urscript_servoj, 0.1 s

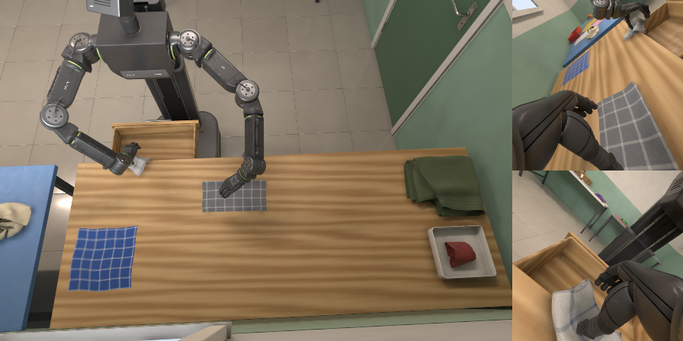R joints 84 23 -125 84 128 -79 -134, 372 -126 799, -13 0 -99, -99 0 13, 59, tips 13 3 105, 18 74 105, 3 74 105, -11 75 102, -23 74 92. L joints 72 51 -80 54 120 -68 -78, 588 352 888, 0 0 -100, -34 94 0, 81, tips 12 10 103, 18 -89 104, 3 -90 105, -11 -91 102, -23 -85 87. Torso joints 726. Base. Camera 1063 432 2217, -38 2 -92, 5 100 0
servoj([1.4725, 0.4002, -2.1817, 1.4658, 2.2298, -1.3821, -2.3332]) # right
rq_move(69) # right
set_thumb([0.013, 0.003, 0.105]) # right
set_index([0.018, 0.074, 0.105]) # right
set_middle([0.003, 0.074, 0.105]) # right
set_ring([-0.011, 0.075, 0.102]) # right
set_little([-0.023, 0.074, 0.092]) # right
servoj([1.2486, 0.8866, -1.3947, 0.9360, 2.0984, -1.1925, -1.3676]) # left
rq_move(0) # left
set_thumb([0.012, 0.010, 0.103]) # left
set_index([0.018, -0.089, 0.104]) # left
set_middle([0.003, -0.090, 0.105]) # left
set_ring([-0.011, -0.091, 0.102]) # left
set_little([-0.023, -0.085, 0.087]) # left
set_torso([0.726])
set_base([0.000, 0.000, 0.0000])

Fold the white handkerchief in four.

servoj([1.4743, 0.4009, -2.1857, 1.4753, 2.2149, -1.3641, -2.3233]) # right
rq_move(75) # right
set_thumb([0.014, 0.006, 0.105]) # right
set_index([0.018, 0.075, 0.105]) # right
set_middle([0.003, 0.075, 0.105]) # right
set_little([-0.023, 0.076, 0.091]) # right
set_index([0.018, -0.090, 0.104]) # left
set_little([-0.023, -0.088, 0.086]) # left
